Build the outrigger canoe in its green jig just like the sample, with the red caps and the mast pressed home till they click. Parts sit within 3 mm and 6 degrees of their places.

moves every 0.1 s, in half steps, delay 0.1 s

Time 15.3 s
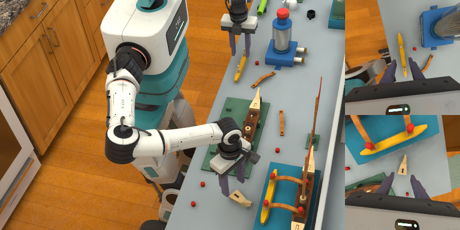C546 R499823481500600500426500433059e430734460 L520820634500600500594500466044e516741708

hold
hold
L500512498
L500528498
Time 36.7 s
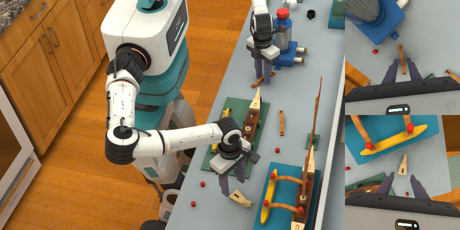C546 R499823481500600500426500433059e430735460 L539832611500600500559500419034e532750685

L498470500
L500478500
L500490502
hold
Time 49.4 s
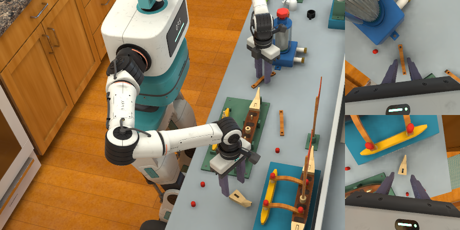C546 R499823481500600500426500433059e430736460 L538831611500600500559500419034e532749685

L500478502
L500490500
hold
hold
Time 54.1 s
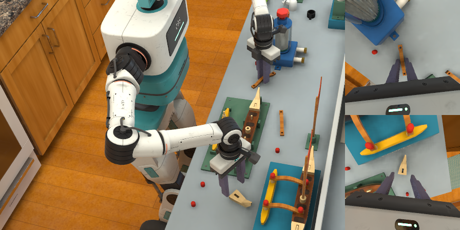C546 R499823481500600500426500433059e430735460 L539834611500600500559500419011e532751684

hold
hold
hold
L500500500500500500523
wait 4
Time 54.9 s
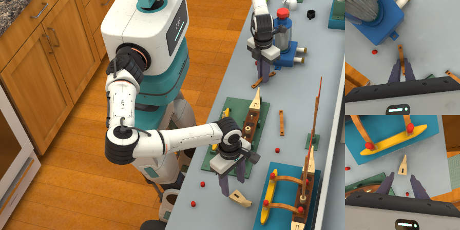C546 R499823481500600500426500433059e430735460 L539834611500600500559500419033e532751684

hold
L500492500
L498480500
L498472502
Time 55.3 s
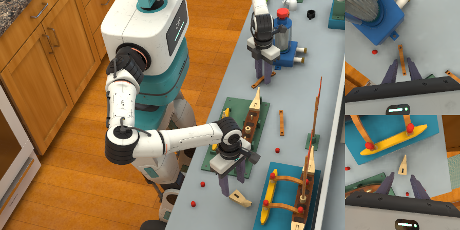C546 R499823481500600500426500433059e430735460 L539832611500600500559500419034e532750685

L498472502
L498478502
hold
L500498500
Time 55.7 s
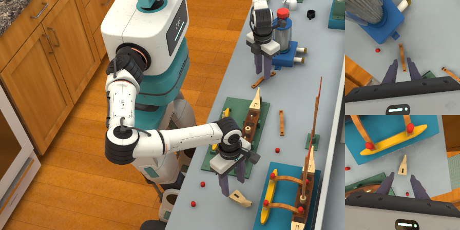C546 R499823481500600500426500433059e430735460 L538827611500600500559500419034e532748685

hold
hold
L502514498
L505526497
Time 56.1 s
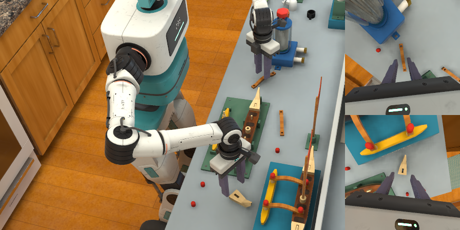C546 R499823481500600500426500433059e430735460 L539828611500600500559500419034e532749685

L502530498
L500526500e500506500
L500516500e500502498
L500506500e500500502
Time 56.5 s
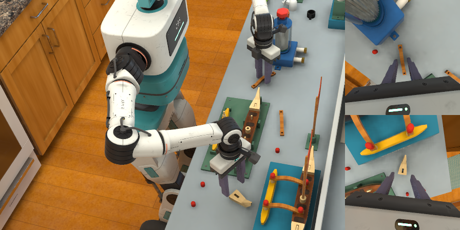C546 R499823481500600500426500433059e430734460 L539834611500600500559500419034e532750684

Le500500502
L500500500500500500466
hold
hold
hold
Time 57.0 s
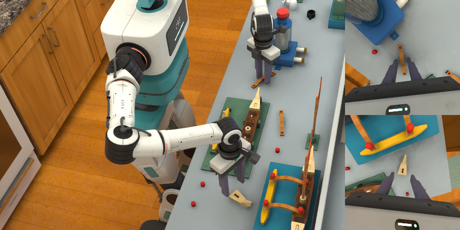C546 R499823481500600500426500433059e430734460 L539834611500600500559500419030e532750684

hold
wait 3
L500500500500500500523
hold
hold
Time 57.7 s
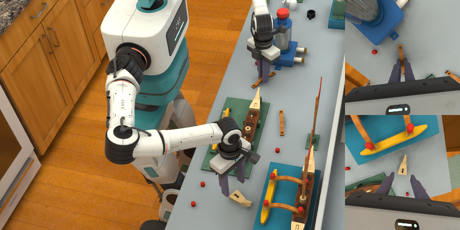C546 R499823481500600500426500433059e430734460 L539834611500600500559500419011e532750684

hold
hold
hold
L500492500
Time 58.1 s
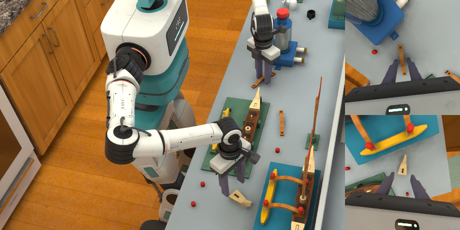C546 R499823481500600500426500433059e430734460 L539834611500600500559500419034e532750684

L500480502
L498472502
L496472501
L498478502
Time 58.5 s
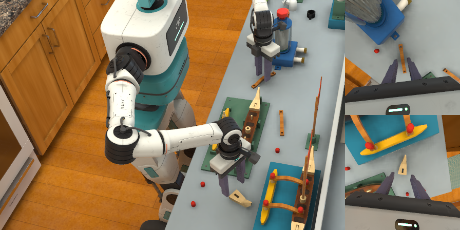C546 R499823481500600500426500433059e430734460 L538828611500600500559500419034e532748685

hold
hold
hold
L502512498
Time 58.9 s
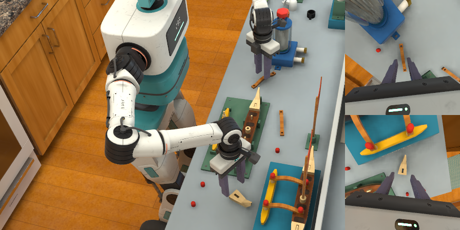C546 R499823481500600500426500433059e430734460 L538827611500600500559500419034e532748685

L505526497
L502530498
L500528498
L500518500
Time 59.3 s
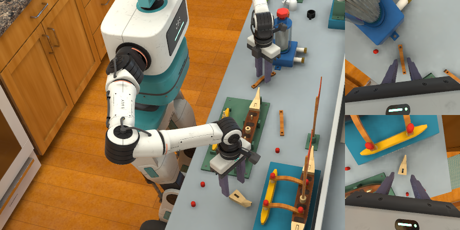C546 R499823481500600500426500433059e430734460 L539833611500600500559500419034e532750684

hold
hold
L500498500500500498466
hold
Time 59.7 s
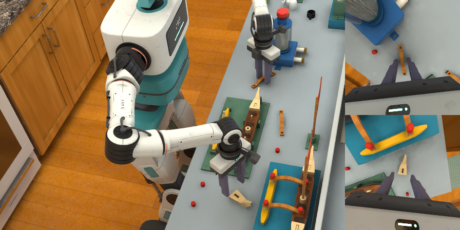C546 R499823481500600500426500433059e430734460 L539834611500600500559500419034e532751684

L500500500500500500500
hold
hold
hold
